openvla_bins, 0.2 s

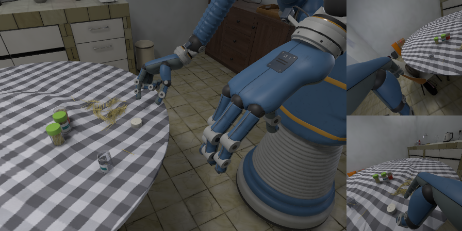R -108 -82 981, -26 97 0, -93 -25 28, 43, tips 27 27 198, 26 123 200, 10 70 119, -19 64 107. L 158 48 505, 0 79 61, 90 -26 35, 154, tips 26 17 196, 37 -167 198, 7 -168 200, -22 -169 194. Camera 625, 0 -79 -61

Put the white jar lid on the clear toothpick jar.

122 140 127 120 134 133 72 128 128 128 128 128 128 128 128 128 128 128 128 128 128 128 128 128 128 255 128 128 128 128 128 128 128 128 128 128 128 128
